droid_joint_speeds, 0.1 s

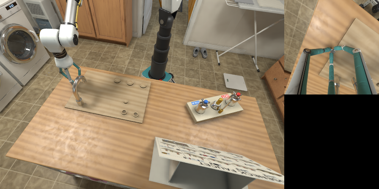R joints 89 135 -113 88 92 -66 -78, -85 -812 31, 0 -1 -100, 87 50 0, 13, tips 0 -9 198, 15 8 199, -12 6 199. Torso joints 427. Base. Camera 571 -982 698, -36 47 -81, 75 66 5

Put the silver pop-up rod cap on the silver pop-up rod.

[-0.03, 0.00, 0.06, 0.01, 0.02, -0.04, 0.00, 1.00, 0.000, 0.000, 0.000, 0.000, 0.000, 0.000, 0.000, 0.000, 0.000, 0.000, 0.000, 0.000, 0.00]
